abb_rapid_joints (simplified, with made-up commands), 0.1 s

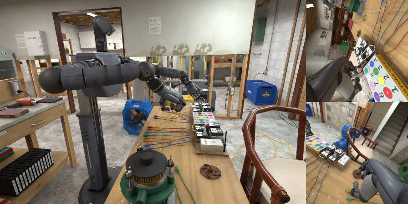R joints 94 77 -92 104 93 -52 23, 540 -330 274, -5 27 -96, 98 18 0, 11, tips 17 28 106, 18 66 108, 6 44 74, -10 40 66, -21 39 60. L joints 72 42 -79 88 76 -40 -47, 660 143 177, 54 9 -83, -17 99 0, 1, tips 17 -35 106, 19 -56 108, 7 -45 62, -10 -43 56, -22 -42 51. Torso joints 739. Base. Camera 625 -1016 532, -23 93 -30, 97 23 -3
T_ROB_R: MoveAbsJ [94.3,76.6,-91.7,104.4,93.3,-52.4,22.5], v10, fine, tool0;
T_ROB_R: g_MoveTo 11.4;
T_ROB_R: Set_thumb [17.4,28.2,106.3];
T_ROB_R: Set_index [17.9,65.8,108.2];
T_ROB_R: Set_middle [6.2,43.6,74.3];
T_ROB_R: Set_ring [-10.1,40.5,66.3];
T_ROB_R: Set_little [-21.4,38.9,59.9];
T_ROB_L: MoveAbsJ [71.7,42.5,-78.7,88.2,76.0,-40.1,-46.8], v10, fine, tool0;
T_ROB_L: g_MoveTo 0.8;
T_ROB_L: Set_thumb [16.5,-34.6,106.4];
T_ROB_L: Set_index [18.5,-55.7,108.2];
T_ROB_L: Set_middle [6.6,-45.1,62.1];
T_ROB_L: Set_ring [-10.2,-42.9,55.6];
T_ROB_L: Set_little [-21.9,-41.7,51.0];
Set_torso [738.6];
Set_base [0.0,0.0,0.0];

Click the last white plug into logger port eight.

T_ROB_R: g_MoveTo 11.9;
T_ROB_R: Set_thumb [17.5,28.3,106.3];
T_ROB_R: Set_index [17.4,65.6,108.6];
T_ROB_R: Set_ring [-10.1,40.8,66.2];
T_ROB_R: Set_little [-21.1,38.7,60.2];
T_ROB_L: MoveAbsJ [68.7,40.3,-78.3,90.1,48.3,-36.0,-27.3], v200, fine, tool0;
T_ROB_L: g_MoveTo 0.0;
T_ROB_L: Set_thumb [18.5,-45.6,100.4];
T_ROB_L: Set_index [20.5,-44.7,102.2];
T_ROB_L: Set_middle [6.6,-44.9,62.8];
T_ROB_L: Set_ring [-10.7,-42.3,56.0];
T_ROB_L: Set_little [-21.4,-41.5,51.5];
Set_base [-0.2,0.0,0.0];
